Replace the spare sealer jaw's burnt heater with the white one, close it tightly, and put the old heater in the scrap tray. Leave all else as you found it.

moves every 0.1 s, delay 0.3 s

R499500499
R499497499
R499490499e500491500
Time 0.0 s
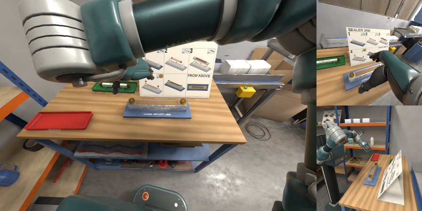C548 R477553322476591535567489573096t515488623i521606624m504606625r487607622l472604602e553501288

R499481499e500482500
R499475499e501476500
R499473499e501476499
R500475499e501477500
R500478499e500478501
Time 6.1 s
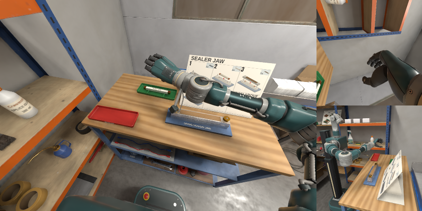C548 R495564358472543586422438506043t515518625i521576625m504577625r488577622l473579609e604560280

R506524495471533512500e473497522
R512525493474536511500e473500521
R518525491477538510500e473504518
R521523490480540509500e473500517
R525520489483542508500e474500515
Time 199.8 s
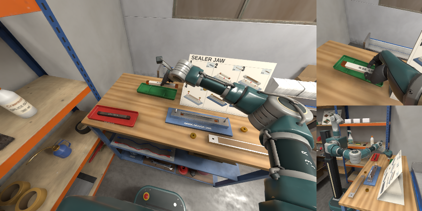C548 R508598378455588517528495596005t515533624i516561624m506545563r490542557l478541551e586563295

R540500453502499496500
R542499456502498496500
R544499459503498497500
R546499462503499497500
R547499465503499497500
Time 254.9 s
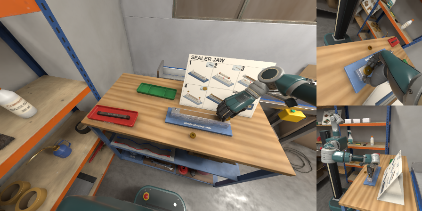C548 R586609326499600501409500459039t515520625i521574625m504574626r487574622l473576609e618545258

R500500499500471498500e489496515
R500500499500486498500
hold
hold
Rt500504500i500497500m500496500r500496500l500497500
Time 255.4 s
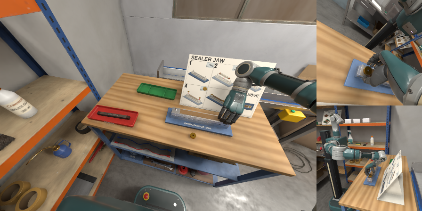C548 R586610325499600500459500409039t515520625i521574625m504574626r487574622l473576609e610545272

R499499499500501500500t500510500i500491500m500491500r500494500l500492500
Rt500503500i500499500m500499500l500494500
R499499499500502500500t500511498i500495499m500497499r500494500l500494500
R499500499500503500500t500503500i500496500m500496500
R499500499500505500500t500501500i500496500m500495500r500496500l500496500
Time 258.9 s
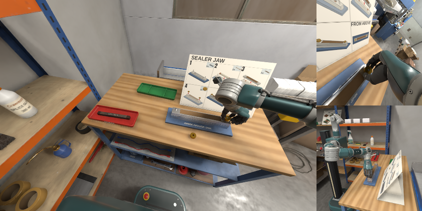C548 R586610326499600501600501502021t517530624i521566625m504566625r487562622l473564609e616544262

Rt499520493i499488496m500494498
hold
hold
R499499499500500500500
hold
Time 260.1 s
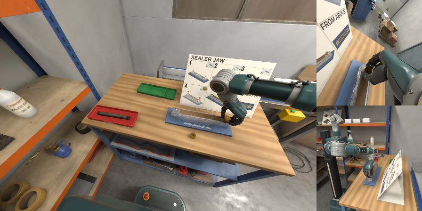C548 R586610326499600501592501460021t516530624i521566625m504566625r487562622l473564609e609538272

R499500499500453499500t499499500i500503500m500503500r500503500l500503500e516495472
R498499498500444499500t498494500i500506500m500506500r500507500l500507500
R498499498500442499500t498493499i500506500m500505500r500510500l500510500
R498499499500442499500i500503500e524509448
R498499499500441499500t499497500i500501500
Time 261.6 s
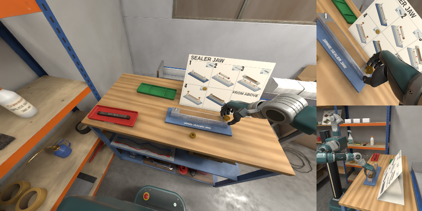C548 R585610325500600499479501598038t515520624i521574625m503573625r487575622l472576609e626547228

R499499499501456500500
R499499500500450500500e494496537
R500499500500445500500
R500499500500443500500
R499499499500442499500e484499550
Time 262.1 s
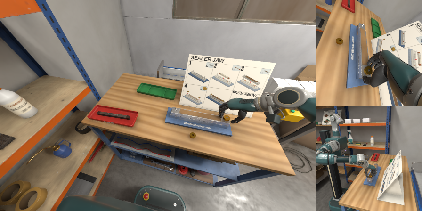C548 R586610326500600500421500561038t515520624i521574625m503573625r487575622l472576609e625547234

R499499499500442499500
R499499500500443499500e478498548
R500500500499443499500
R500499500500448498500e478495537
R500499499500455498500
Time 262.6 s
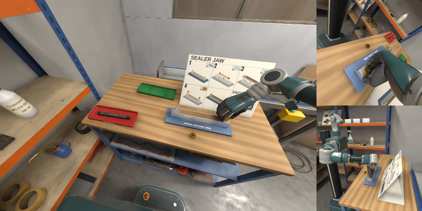C548 R586610326500600501405500469038t515520624i521574625m503573625r487575622l472576609e618546257

R500499499500469498500
R499500499499485499500
hold
hold
R499499499500500499500
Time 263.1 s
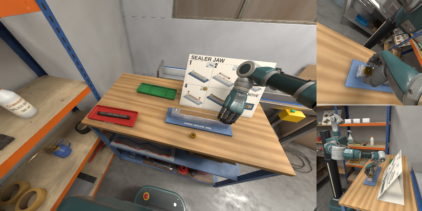C548 R586609326499600501457500410038t515520624i521574625m503573625r487575622l472576609e610544272

Rt500502500i500498500m501497500r500496500l500497500
Rt500508500i500492500m501492500r500491500l500492500
Rt500502500i500497500m500498500r500494500l500494500
R499499499500501500500t500507499i500497499m500499499r500495500l500495500
R499499499500502500500t500500501i500498500m500498500r500497500
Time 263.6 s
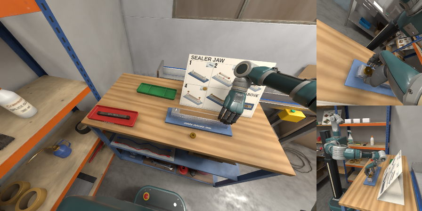C548 R586609326500600500460500408038t515520624i521573625m504573625r487574622l472576609e609544273

R499500499500504500500t500503500i500496500m500495500r500496500l500496500
R499500499500505500500t500498501i500497501
R499500499500509500500t500498500i500496500m500496500
R499499500501514500500t500507498i500498499m500499499r500498500l500497500
R499500500501523500500t501512497i500496498m500498499e507500490
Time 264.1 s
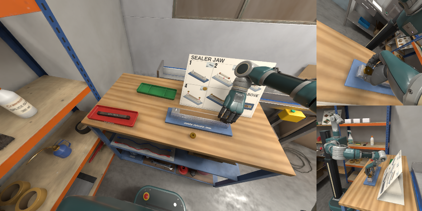C548 R586609326500600500458500409026t515526625i521567625m504567625r487565622l472568609e609544273

R499500499501533500500t501514497i500496499
R498499499500544500500t501513497i499493498m500495498
R498499498500553501500t501514496i499492498e521503461
R498499498501557501500t501515496i499491498m500493498r500498500l500499500
R498499498501558501500
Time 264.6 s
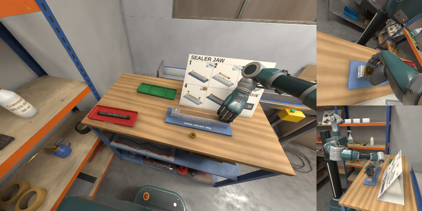C548 R586610326501600500431501427023t515528624i521566625m504566625r487562622l472564609e613545268

R498500499500558501500t502517495i500490497e517502448
R498500499500557501500t502520494i500489497m501493498
R497500499501553500500i499488496m501492497
R498500499501548500500t502521493l500499500
R498500499500544500500e503500473
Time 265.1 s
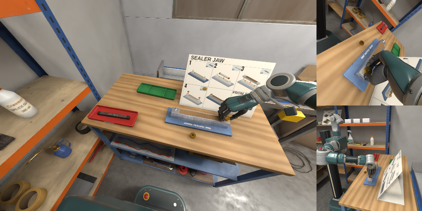C548 R586610325500600500401500515021t515529624i521565625m503566625r487560622l472563609e622547246

R498500499500542500500
R498500499500540500500
R498500499500539500500e501508492
R498500499500540500500
R499500499500541500500
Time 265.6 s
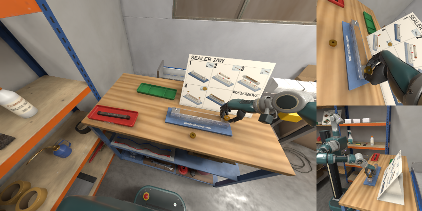C548 R586610326500600500445500583021t515530624i521565625m504566625r487560622l472562609e626547230

R499500499500543500500
R499500500500546500500
R500500499500551500500
R500500499499555500500
R500500499499558500500
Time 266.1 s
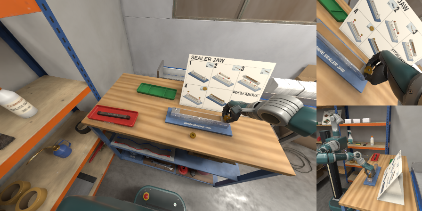C548 R586610326500600500511500599021t515530624i521566625m504567626r487560622l472562609e626548230

R500500499499558500500
R501499499499558500500e479495553
R501499499499559500500e477494548
R500499498499556499500e477491541
R500499498499548499500e479486531
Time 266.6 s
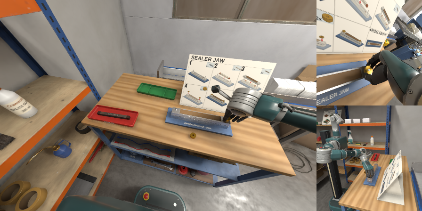C548 R586610326499600501587500550021t516530624i521566625m504566625r487560622l472562609e620545252

R500499498500536500500t499520493i499487496m501492497e483482521
R500499498500520500500
hold
hold
R499499499500500500500
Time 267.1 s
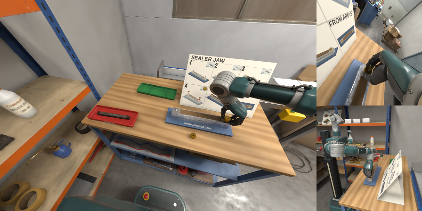C548 R586610326500600500594500466021t517530624i521566625m504566625r487560622l472562609e610539270

hold
hold
Rt498521493
hold
Rt499511498i500494499m500496499
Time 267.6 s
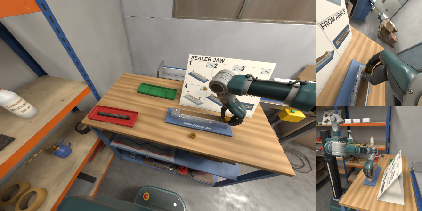C548 R586610326501600500591500459021t516529624i521565625m504565625r487560622l472562609e608538272

R499499497500497500500t501500500i501500500m500499500
R499499497500494500500t500499500i500501500m500501500r500501500l500501500
R499500498500489500500t500499500i499502500m500502500r500502500l500502500
R499500499500477501500t499499500i499502500m500503500r500503500l500503500
R499500499500460501500t499498500i500503500m500503500r500504500l500504500
R499499499501448500500t498493500i500507500m500506500r500511500l500511500e519497466
R498499498501444499500t497492499i500505500r500512500l500511500
R497499499501443500500t498495500m500504500r500509500l500509500e523503451
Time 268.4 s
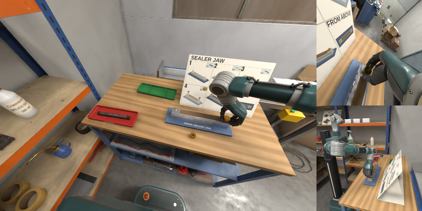C548 R586610326500600500597500475026t518526625i521568625m504567625r487562622l472563609e610538270

R497500499500442500500
R497499499500442500500t500501500
R498499499501442500500t500501500
R499498500502445500500
R499499500502450500500
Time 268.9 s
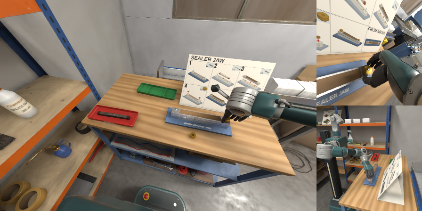C548 R586610326500600499578501563040t515519624i521573625m504573625r487575622l472576609e620539250

R499499499501455500500
R499499500501458500500
R499498500501459500500
R500498500501460500500
R500499500501460501500
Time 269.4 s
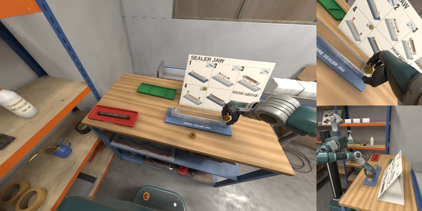C548 R585611325501600499499501600039t515520624i521573625m504574625r487575622l472576609e626547230

R500499500501460501500e499498514
R499499500501458500500
R499499500500452499500
R499499499500446499500e492497542
R500499500500443500500
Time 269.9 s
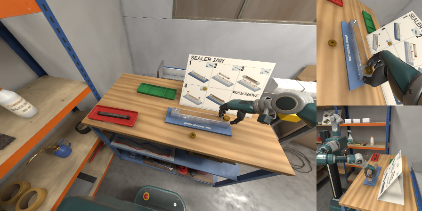C548 R586610325500600500435500576039t515520624i521574625m504574625r487575622l472576609e625548231

R500498500500443500500
R500499500500443500500e481497552
R499499499500443499500
R499499499500443498500
R500500499499446498500e477497541
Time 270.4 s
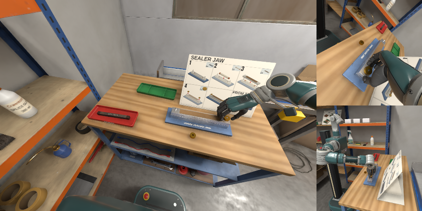C548 R586610326500600501400500496039t515520624i521574625m504574625r487575622l472576609e621546251

R500500500499453498500
R500499500499464498500
R500499499500480499500
R500499499500493499500
hold
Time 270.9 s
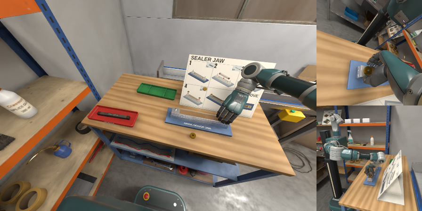C548 R586610326499600501444500417039t515520624i521574625m504574625r487575622l472576609e611545270

hold
Rt500501500i500499500m500499500r500498500
Rt500507500i500494500m500493500r500492500l500494500
R499500499500501500500t500508500i500492500m500492500l500492500
R499500499500502500500t500506499i500497499m500498499
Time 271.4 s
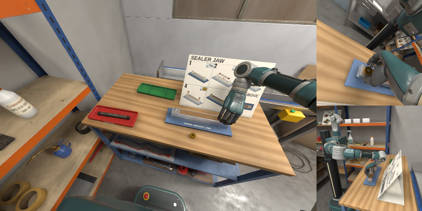C548 R586610326500600500459500409039t515520624i521573625m504574625r487575622l472576609e609545273

R499499499500504500500t500501500i500499500m500498500r500497499l500499500
R499499499500505500500i500498500m500498500r500496500l500496500
R499499499500509500500t501508499i500495500m500496500
R499500499500514500500t501517496i500491498m500495499r500496500l500495500
R499500499500523500500t502522493i500489497m500494498e507500489
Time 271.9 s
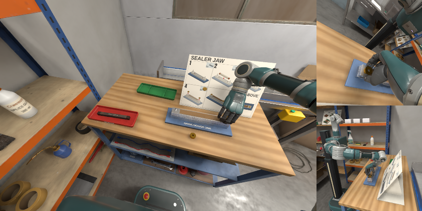C548 R586610326500600500456500410027t515526624i521568625m504568625r487566622l472569610e609545273

R499500499501533500500t502520493
R498499498501544500500t503521493i499487496m500492497r500498500l500497500
R498499498501553500500t502520494r500498500e521503462
R498500498500557501500
R498500498500558501500
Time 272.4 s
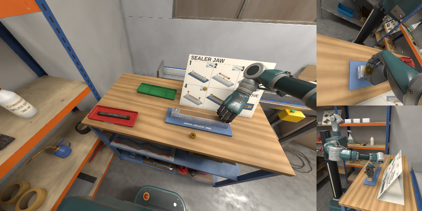C548 R586610326500600500425500434021t515530624i522566625m504566625r487562622l472564610e613545268

R497500499501558501500e517502448
R497500499501557500500
R497500499501553500500
R498500499500548501500
R498500499500544500500
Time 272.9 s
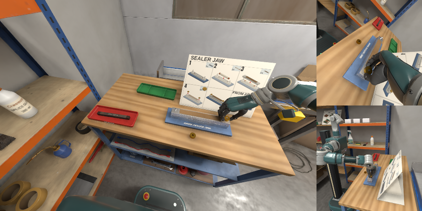C548 R586610326500600500403500526021t515529624i521565625m504566625r487560622l472561609e622547246

R498500499500541500500e502498478
R498500499500539500500e501501486
R498500499500539500500e501508492
R499500499500540500500
R499500499500540499500t505520493m501491497
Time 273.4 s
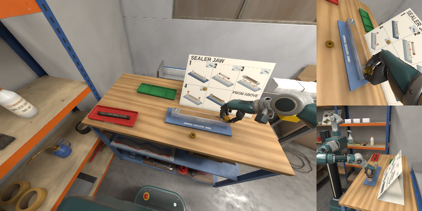C548 R586610326500600500451500587021t514530624i521565625m503566625r487560622l472561609e626547230

R499500499500542499500
R499500499500547499500
R499500499500551499500
R499500500500555499500t502518494
R500500500499557500500
